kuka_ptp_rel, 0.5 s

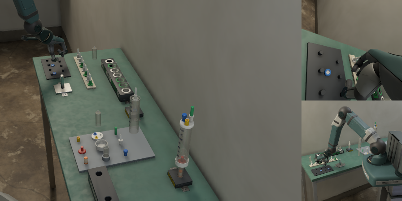R joints 41 50 115 -26 -21, 464 -353 48, -7 -22 -97, 91 -42 3, 14, tips 17 26 107, 17 67 108, 6 43 74. Torso joints 771. Base. Camera -1209 -820 980, 83 2 -56, 6 -100 6

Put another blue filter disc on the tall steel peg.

PTP_REL {A1 -2.93, A2 1.40, A3 0.89, A4 -0.23, A5 3.67}
GRIP(13.8)
